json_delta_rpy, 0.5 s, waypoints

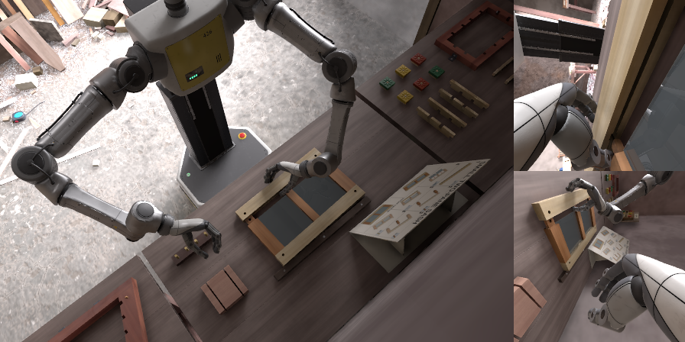R 627 -367 232, 78 -7 -62, 8 100 -1, 18, tips 16 33 134, 25 68 135, 6 68 135, -11 68 131. L 515 -14 23, 2 -71 -71, 100 2 0, 57, tips 13 -15 134, 25 -87 136, 6 -88 136, -11 -85 131. Base. Camera 1029 -380 1388, -40 23 -89, 62 78 -8

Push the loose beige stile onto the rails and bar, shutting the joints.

{"right": {"position": {"x": -36.8, "y": 39.9, "z": -31.9}, "rotation": {"roll": 0.2, "pitch": -0.4, "yaw": 0.1}, "grip": 0.28, "thumb": {"thumb_x": -1.2, "thumb_y": -5.3, "thumb_z": 0.0}, "index": {"index_x": 0.0, "index_y": 5.4, "index_z": 0.0}, "middle": {"middle_x": 0.0, "middle_y": 6.2, "middle_z": 0.0}, "ring": {"ring_x": 0.0, "ring_y": 5.4, "ring_z": 0.0}}, "left": {"position": {"x": -1.1, "y": 4.3, "z": 41.0}, "grip": 0.52, "thumb": {"thumb_x": 0.1, "thumb_y": -1.3, "thumb_z": 0.0}, "index": {"index_x": 0.0, "index_y": 1.9, "index_z": 0.0}, "middle": {"middle_x": 0.0, "middle_y": 2.0, "middle_z": 0.0}, "ring": {"ring_x": 0.0, "ring_y": 1.4, "ring_z": 0.0}}}
